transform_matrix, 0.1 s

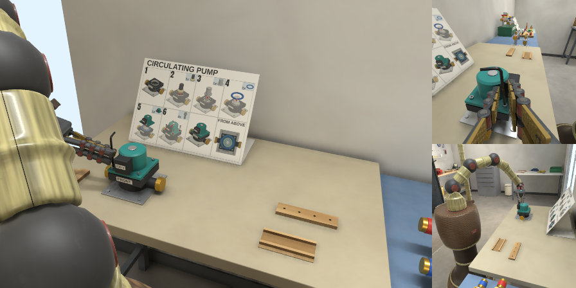R 424 432 120, 48 -80 -35, -85 -53 4, 16. Base. Camera -78 -266 618, 72 49 -49, 58 -81 4
matrix: 0.219 -0.848 0.482 0.424 -0.273 -0.528 -0.804 0.432 0.937 0.045 -0.347 0.120; gripper: 0.016
base: 0.000 0.000 0.000

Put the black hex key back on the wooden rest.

gripper: 0.000
